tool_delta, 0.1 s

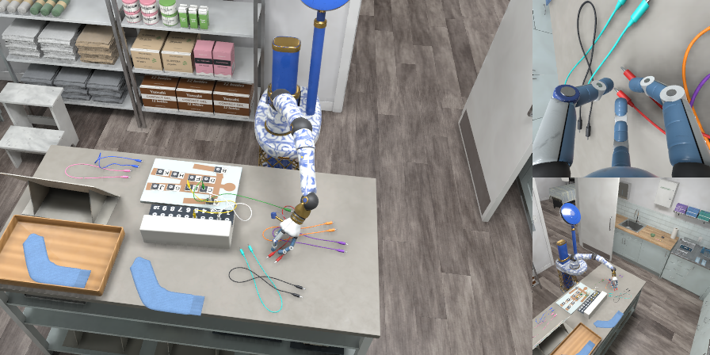R 69 1748 1087, -52 72 -45, 55 69 47, 24, tips 0 -20 147, 17 10 147, -17 10 147. Base. Camera 1796, 1 76 65, 100 -1 0

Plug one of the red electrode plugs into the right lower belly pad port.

R507508528500498498501t500500500i500500500m500500500 B500500500
